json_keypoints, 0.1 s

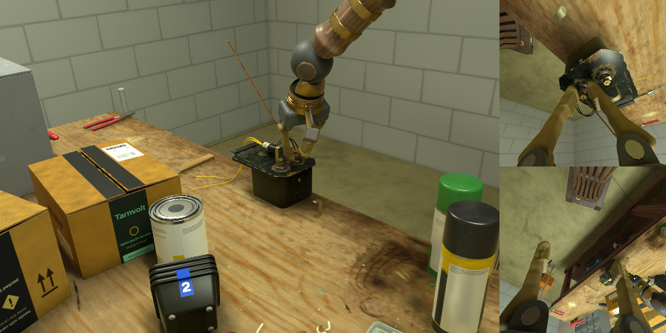R 363 21 379, 0 0 -100, 0 100 0, 100. L 566 306 104, 22 -28 -93, 77 64 -1, 15. Camera 322 1119 468, 36 -83 -42, -93 -37 -6
{"right": {"points": [363.1, 21.5, 498.9, 363.0, -38.8, 379.1, 363.0, 81.2, 378.8]}, "left": {"points": [539.6, 339.2, 216.2, 579.5, 316.9, 103.9, 552.4, 294.5, 104.2]}}

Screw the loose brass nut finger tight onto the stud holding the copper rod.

{"right": {"points": [362.9, 21.4, 498.7, 362.9, -38.9, 378.8, 362.8, 81.1, 378.6]}, "left": {"points": [525.2, 318.8, 215.7, 571.5, 318.8, 103.5, 557.1, 284.8, 103.6]}}
